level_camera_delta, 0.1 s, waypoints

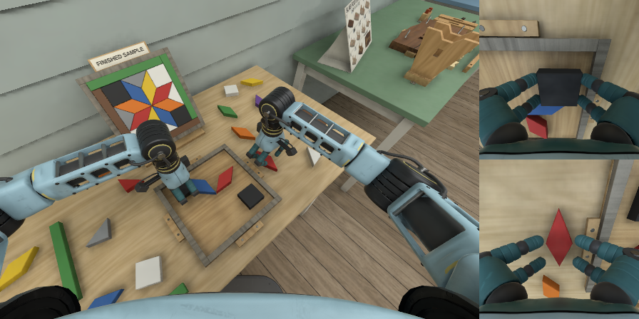R 90 539 383, 0 100 0, -77 0 -64, 38, tips 19 -27 111, 19 27 112, -19 27 112, -19 -28 112. L -172 535 265, 0 100 0, -65 0 76, 52, tips 19 34 118, 19 -34 119, -19 -34 119, -19 34 119. Base. Head 0 55. Camera 567, 0 82 57, 100 0 0

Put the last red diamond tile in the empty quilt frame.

R500506500500500500494t500503498i500497497m500497497r500501498 L500506500500498501485t500493498i500511497m500512497r500488497 B500500500 E501500
